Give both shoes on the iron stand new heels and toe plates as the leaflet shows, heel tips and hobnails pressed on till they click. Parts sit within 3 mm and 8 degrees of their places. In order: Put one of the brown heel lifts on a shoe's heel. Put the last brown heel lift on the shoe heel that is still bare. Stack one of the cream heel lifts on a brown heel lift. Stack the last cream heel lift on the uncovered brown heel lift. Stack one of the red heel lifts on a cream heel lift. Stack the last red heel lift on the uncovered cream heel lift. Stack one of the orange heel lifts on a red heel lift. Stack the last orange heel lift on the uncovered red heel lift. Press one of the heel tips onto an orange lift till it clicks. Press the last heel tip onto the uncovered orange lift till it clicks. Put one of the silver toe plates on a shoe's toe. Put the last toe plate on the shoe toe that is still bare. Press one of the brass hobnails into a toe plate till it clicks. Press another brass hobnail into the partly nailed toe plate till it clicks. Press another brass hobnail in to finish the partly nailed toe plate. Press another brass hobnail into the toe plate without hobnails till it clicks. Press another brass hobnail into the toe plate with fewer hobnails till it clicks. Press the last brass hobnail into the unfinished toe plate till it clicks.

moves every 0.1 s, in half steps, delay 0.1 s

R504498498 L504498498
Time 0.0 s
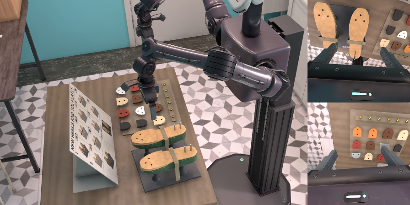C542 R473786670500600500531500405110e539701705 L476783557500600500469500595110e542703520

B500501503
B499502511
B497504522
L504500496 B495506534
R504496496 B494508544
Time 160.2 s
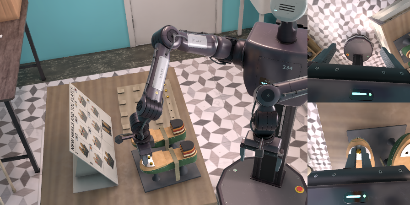C542 R469817517501600500473500596012e499716582 L572783479500600500410500543110e645703502

R502504502500500502500
R502510502
R502514502
R502518502
R502518502
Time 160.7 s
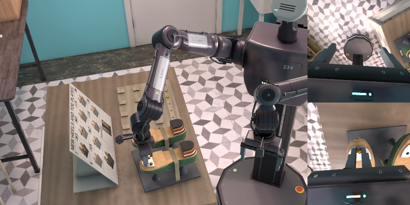C542 R469818517500600499473500596012e499716582 L573783480500600500410500543110e644703502

hold
hold
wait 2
R500504502
R502494502
R502492502
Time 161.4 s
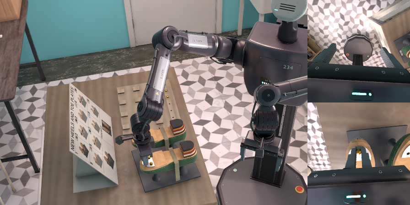C542 R469818517500600500473500596012e499716581 L573783479500600500410500543110e644703502

hold
hold
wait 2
R502494502
R502496502500500500510
R502496502500500500509
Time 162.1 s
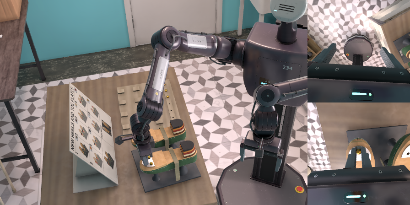C542 R469818517500600500473500596012e499716582 L572783479500600500410500543110e645703502

hold
hold
hold
hold
hold
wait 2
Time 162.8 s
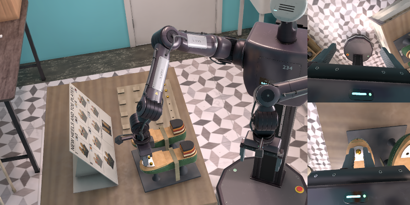C542 R469818517500600500473500596021e499716582 L572783479500600500410500543110e644703502

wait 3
R504484502
R505470508
R508456531
R512448557500500500503
R514456581
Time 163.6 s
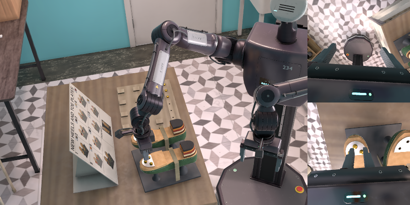C542 R470811521500600500473500596021e499713586 L572783479500600500410500543110e645703502

R517472599
R519486606
R521494608e491516602
R521502608
R521506608e508520595
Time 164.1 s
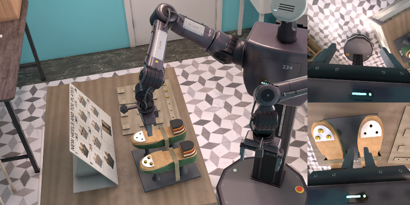C542 R474806549500600499473501596024e497711614 L572783479500600500410500543110e644703502

R521510608e526500584
R521512608e539486577
R521516608e545482569
R521522606e550480562
R521528604
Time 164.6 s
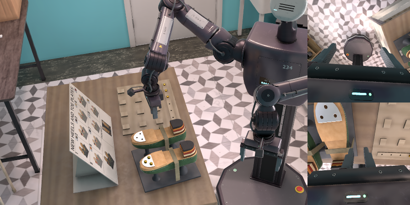C542 R480810578500600499473501596024e506711640 L572783479500600500410500543110e645703502

R519530604
R519534602
R521540598
R521546596
R520548594
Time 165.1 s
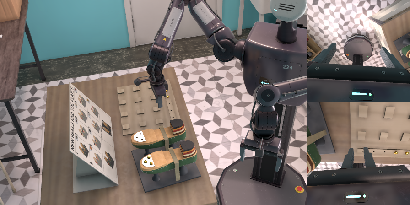C542 R485820605500600500473501596024e521705652 L572783479500600500410500543110e644703502

R520550594
R522550594
R522548594
R522544594e504498500
R520540588
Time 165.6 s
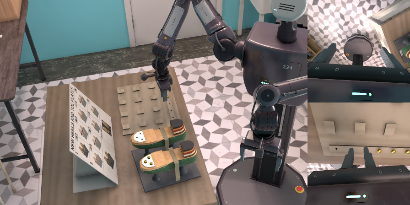C542 R490835631501600500473501596024e528704656 L572783479500600500410500543110e644703502

R521534580
R514522557
R510512535
R507506517
hold
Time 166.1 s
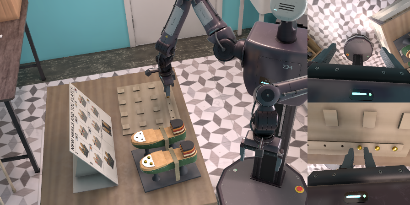C542 R494842647500600500473500596024e528705657 L572783479500600500410500543110e644704502

hold
hold
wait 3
R500498500
hold
hold
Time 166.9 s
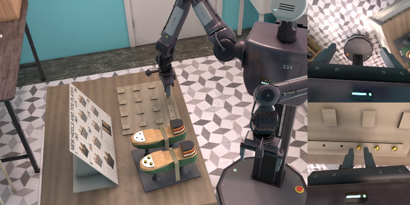C542 R493842647500600500473500596024e528705657 L572783479500600500410500543110e644704502

hold
R504510502
R504520504
R502524502
R502522500
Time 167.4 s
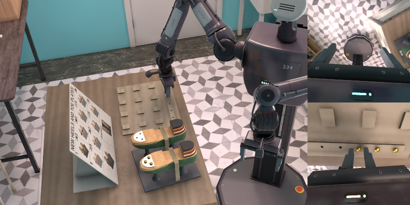C542 R494845647500600500473500596024e526707657 L572783479500600500410500543110e644704502

hold
hold
R504498502
R502498502500500502476
hold
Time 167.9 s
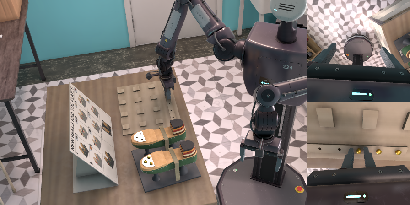C542 R494847647500600500473500596024e524709657 L572783479500600500410500543110e644704502

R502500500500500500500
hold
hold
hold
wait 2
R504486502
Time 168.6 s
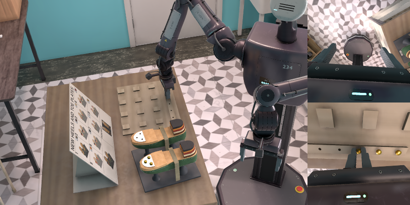C542 R493847647500600500473500596012e524709657 L572783479500600500410500543110e644704502

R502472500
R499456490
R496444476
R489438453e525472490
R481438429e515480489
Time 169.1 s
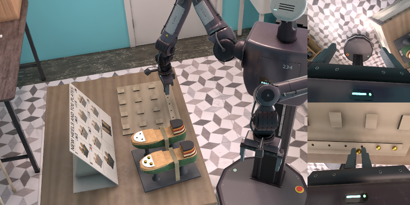C542 R492837643500600500473500596013e529703656 L572783479500600500410500543110e644704502

R476444416e499488486
R476450412e487494485
R476456410e477500486
R476460406e468518496
R474462406e460532501
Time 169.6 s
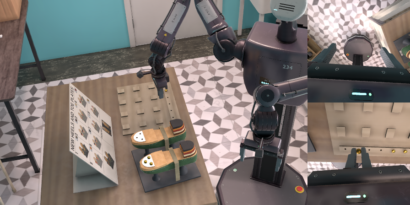C542 R485823619500600500473500596012e529699652 L572783479500600500410500543110e644703502

R474460406e451530491
R474462406
R475466404
R475468404
R477468404
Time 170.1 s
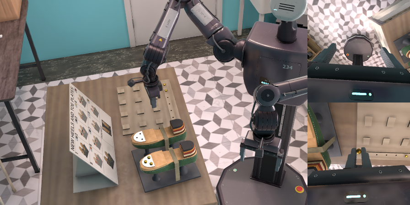C542 R477813593500600500473500596012e517706648 L572783479500600500410500543110e644703502

R477470404
R475478402e443522428
R475492400e448518414
R477506402e456514407
R478516410e468508408
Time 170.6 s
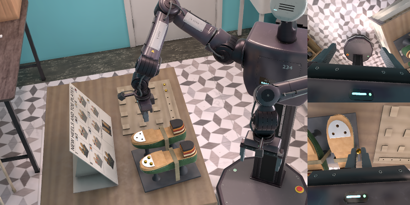C542 R469808565501600501473500596012e501712631 L572783479500600500410500543110e644703502

R481522421
R490518443
R494510468
R499502486
hold
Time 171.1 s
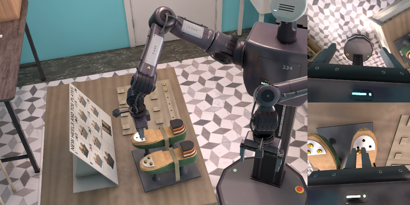C542 R465813549500600500473500596012e496713612 L572783479500600500410500543110e645703502

hold
hold
R502504502
R502508502
R502510502
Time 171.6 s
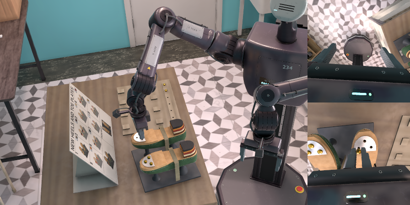C542 R465814549500600500473500596012e496713612 L572783479500600500410500543110e645703502

R502510502
R504510502
R504508502
R504504502
hold
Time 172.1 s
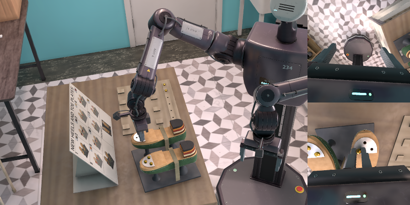C542 R465817549500600500473500596012e495714611 L572783479500600500410500543110e645703502

hold
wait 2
R502504500
R502510500
R504514502
R502520502
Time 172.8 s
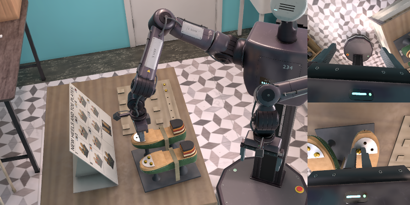C542 R465818549500600500473500596012e495715611 L573783480500600500410500543110e645703502

hold
R502516502
hold
hold
R502504502
R502496502
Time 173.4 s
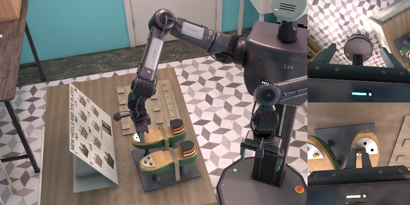C542 R465818549500600500473500596012e495715610 L573783480500600500410500543110e644703502

R502494502
hold
hold
hold
hold
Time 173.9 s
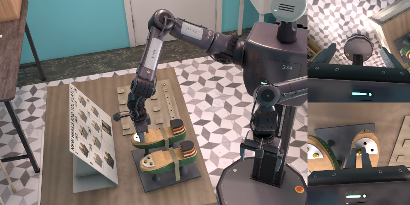C542 R465818549500600500473500596012e495715611 L572783479500600500410500543110e645703502

hold
R502496502500500500510
R502496502500500500509
hold
hold
hold
R504498502
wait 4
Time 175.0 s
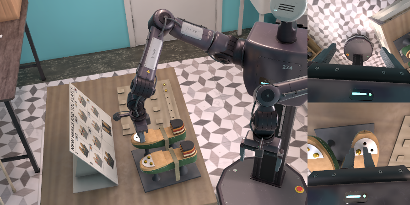C542 R465818549500600500473500596021e495715611 L572783479500600500410500543110e645703502

R504498502
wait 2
R504484502
R505468508500500500503
R510454531
R516450559
R520464586e518496581
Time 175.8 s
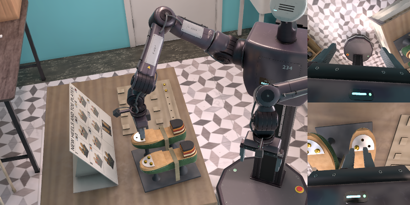C542 R466812552500600500473500596021e496713615 L572783479500600500410500543110e645703502

R525486604e528496586
R527506608e536494583
R529518606e543488573
R529524604
R527530604
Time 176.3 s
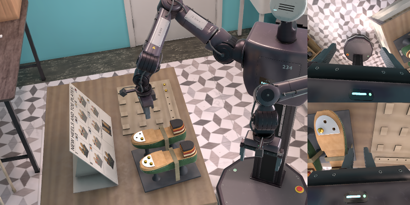C542 R472810578500600499473501596024e506711639 L572783480500600500410500543110e644703502

R527534604
R527536602
R527538602
R525538602
R525540600
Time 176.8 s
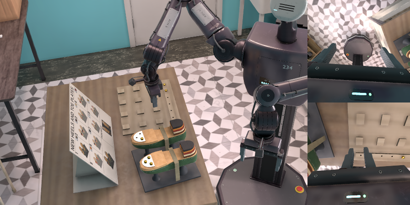C542 R479820607501600500473500596024e520705651 L572783479500600500410500543110e644703502

R527540598
R527540598
R525540600e512494503
R525540600e506496500
R525538600
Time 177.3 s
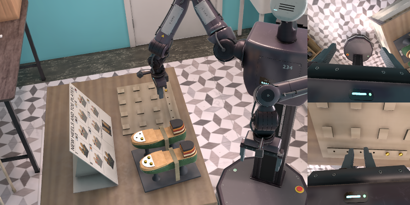C542 R486832634501600500473501596024e528703655 L572783479500600500410500543110e644704502

R526534594
R522528584
R518520561
R511512539
R507504517
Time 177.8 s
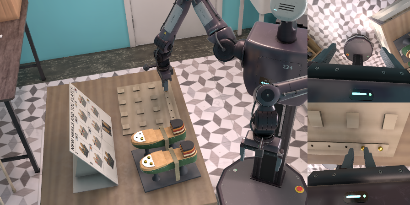C542 R491841657501600500473500596024e529705657 L572783480500600500410500543110e644704502

hold
hold
R502498502
R502500502
R502510502
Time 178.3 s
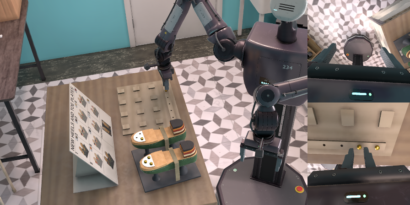C542 R492842659501600500473500596024e529705657 L572783479500600500410500543110e644704502

R500520502
R500522502
R502520502
R502512500500500502500
hold
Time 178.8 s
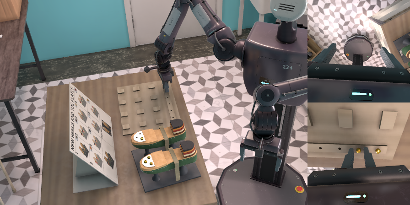C542 R492847660501600500473500596024e525709658 L572783479500600500410500543110e644704502

R504498500
R504498500500500500476
hold
hold
hold
hold
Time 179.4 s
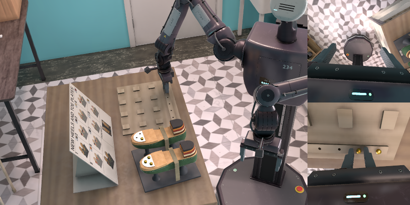C542 R492847659500600500473500596024e525709658 L572783479500600500410500543110e644704502

hold
hold
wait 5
R500498502
hold
hold
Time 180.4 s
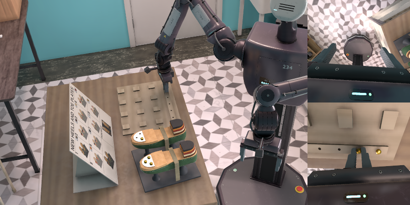C542 R492847660500600500473500596012e525709658 L572783479500600500410500543110e644704502

R502486500e510496503
R502472498
R499456488
R496444474
R487440449
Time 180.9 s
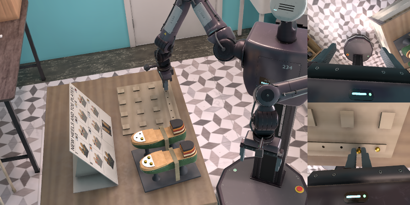C542 R491842658500600500473500596012e529705658 L572783480500600500410500543110e644704502

R481444425
R476452410
R474458406
R475462404e483500491
R475466404
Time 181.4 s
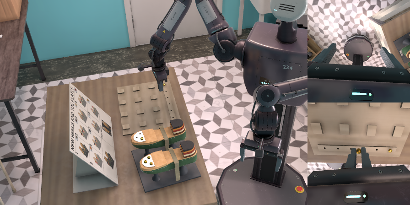C542 R485827638500600500473500596012e531698652 L572783479500600500410500543110e644704502

R475468404
R475468402
R475468402
R473470402
R473470402
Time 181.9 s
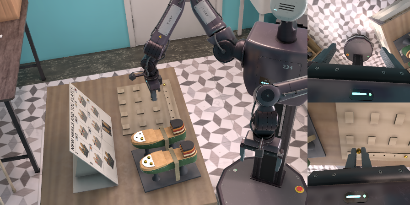C542 R477818611500600500473500596012e523700648 L572783479500600500410500543110e644703502

R475470402
R475472402
R475474402
R475482400
R477490400e451520424
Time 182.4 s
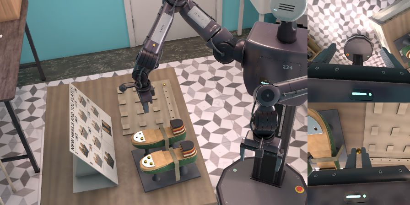C542 R469811583500600500473500596012e509706637 L572783479500600500410500543110e644703502

R480502406
R484512417
R490512439
R496506464
R501500486
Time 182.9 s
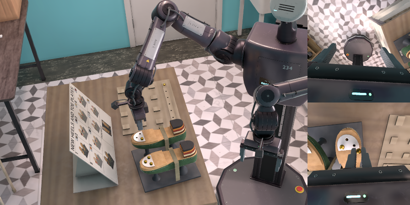C542 R463813559501600501473499596012e499710618 L572783479500600500410500543110e645703502

R502498498
hold
hold
R502504502
R502508502
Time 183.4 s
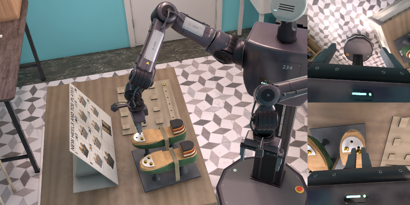C542 R463813557500600500473500596012e498710617 L572783479500600500410500543110e645703502

R504510502
R504510502
R504510502
R502508502
R502504500
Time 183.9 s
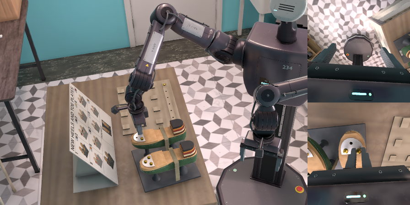C542 R463816557500600500473500596012e497712616 L572783479500600500410500543110e644703502

hold
hold
hold
R502502502
R502510502
R502514502
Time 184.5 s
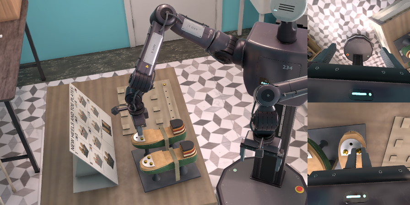C542 R463818557500600500473500596012e497712616 L572783479500600500410500543110e644703502

R502518502
R502520502
hold
hold
hold
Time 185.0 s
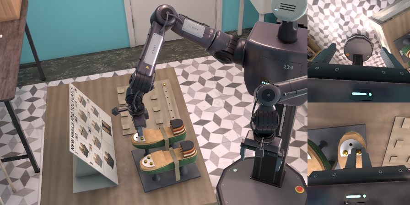C542 R463818557500600500473500596012e496713615 L573783480500600500410500543110e644704502

R502504502
R502496502
R502494502
hold
hold
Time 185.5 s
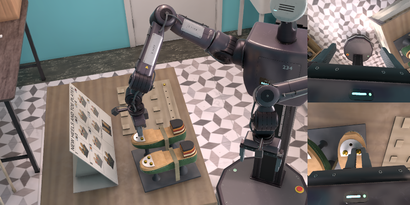C542 R463818557500600500473500596012e497713616 L572783479500600500410500543110e644704502

hold
hold
hold
R502496500500500500510
R502496502500500500509
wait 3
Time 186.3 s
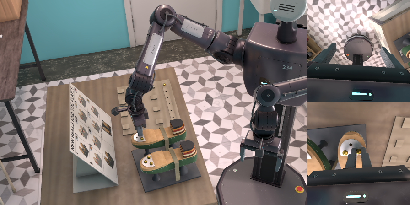C542 R463818557501600500473500596012e497713616 L572783479500600500410500543110e645703502

hold
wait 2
R504498500
R504496500
R504486502
R505474508
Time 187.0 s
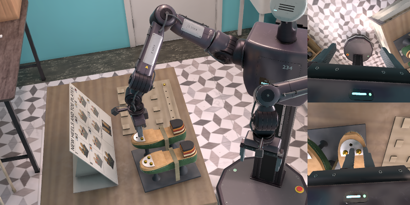C542 R462818557501600500473500596021e497712616 L572783479500600500410500543110e645703502

R510462529
R514458553500500502503
R519470577
R523490596e531488570
R527506602e538486565
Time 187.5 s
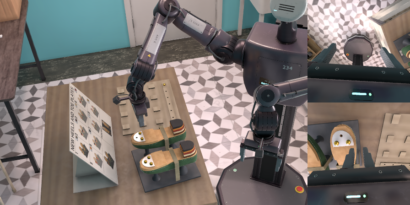C542 R465810568499600500473500596021e502709628 L572783479500600500410500543110e645703502

R527514600e542484557
R525520600
R525522600
R525524598
R525526598
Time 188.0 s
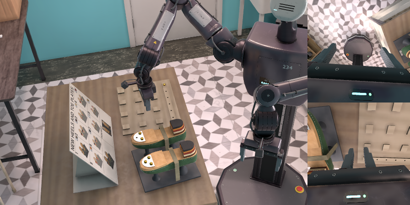C542 R472814595500600500473500596024e515704644 L572783479500600500410500543110e644703502

R525528598
R523528598
R523530596
R523530596
R525532596
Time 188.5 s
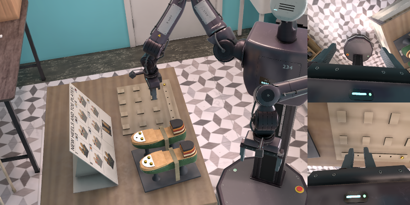C542 R478823622500600500473500596024e526701652 L572783479500600500410500543110e644703502

R525534596
R523534596
R524534594
R524534594
R524534594
